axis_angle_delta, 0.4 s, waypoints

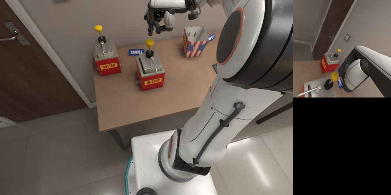R 580 23 1129, 12 32 -94, 61 73 32, 0, tips 31 62 114, 25 66 176, 9 62 106, -14 57 94, -32 55 85. Base. Head -10 60. Camera 7 144 1548, 49 -9 -87, -17 -98 0

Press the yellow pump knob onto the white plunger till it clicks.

position: 0.0 0.0 -1.1; thumb: 0.0 0.1 0.0; index: -0.1 0.3 0.1; middle: -0.1 0.0 0.0; ring: 0.0 0.0 0.0; little: 0.0 -0.1 0.0
base: 0.0 0.0 0.0
